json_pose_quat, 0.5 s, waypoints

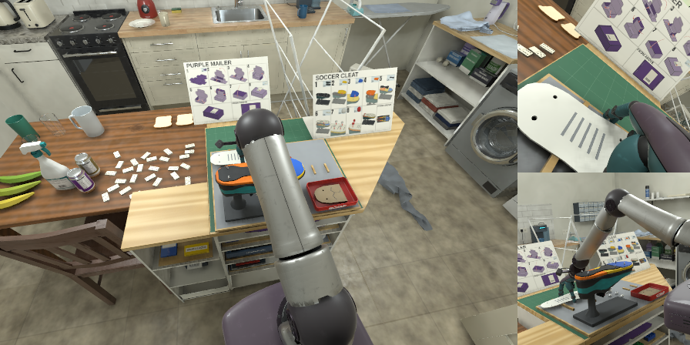R 752 -33 29, 2 -1 -100, 99 -14 2, 96, tips 15 -12 123, 23 106 124, 6 106 125, -10 40 66, -21 39 60. Base. Camera 18 129 784, 62 -20 -76, -31 -95 0
{"arm": {"position": [0.752, -0.033, 0.029], "rotation": [0.009, 0.756, 0.655, 0.007], "gripper": 0.096, "thumb": [0.015, -0.012, 0.123], "index": [0.023, 0.106, 0.124], "middle": [0.006, 0.106, 0.125], "ring": [-0.010, 0.040, 0.066], "little": [-0.021, 0.039, 0.060]}, "base": [0.000, 0.000, 0.000]}

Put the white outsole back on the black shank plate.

{"arm": {"gripper": 0.075, "thumb": [0.015, 0.019, 0.127], "index": [0.023, 0.089, 0.127], "middle": [0.006, 0.090, 0.126], "ring": [-0.010, 0.040, 0.063], "little": [-0.021, 0.039, 0.057]}}
